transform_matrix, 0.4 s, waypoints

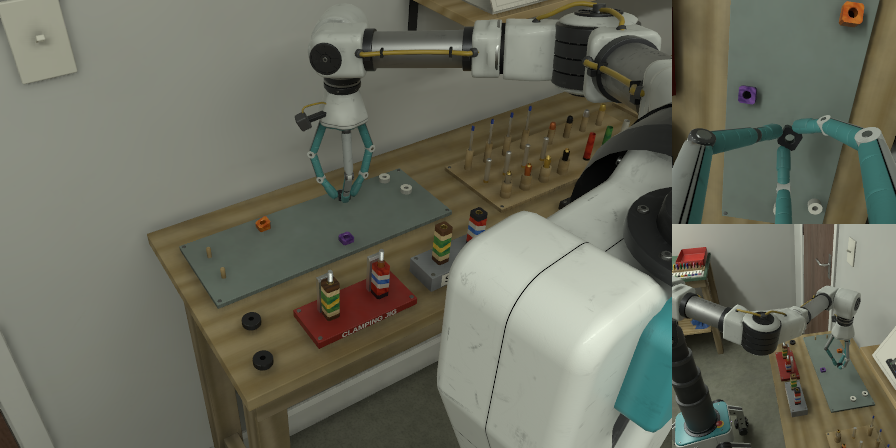R 641 -308 56, -4 2 -100, 86 -51 -4, 17, tips 0 -9 199, 15 8 200, -16 9 199. Camera -102 308 748, 61 -49 -62, -63 -78 -1
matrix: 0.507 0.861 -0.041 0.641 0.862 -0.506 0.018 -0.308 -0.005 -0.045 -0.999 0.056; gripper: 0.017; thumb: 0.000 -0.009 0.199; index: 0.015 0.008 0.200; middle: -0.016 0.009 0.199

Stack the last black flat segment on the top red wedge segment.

matrix: 0.219 0.974 -0.050 0.484 0.976 -0.219 0.010 -0.240 -0.001 -0.051 -0.999 0.114; gripper: 0.002; thumb: 0.000 -0.008 0.199; index: 0.011 0.007 0.198; middle: -0.011 0.008 0.198
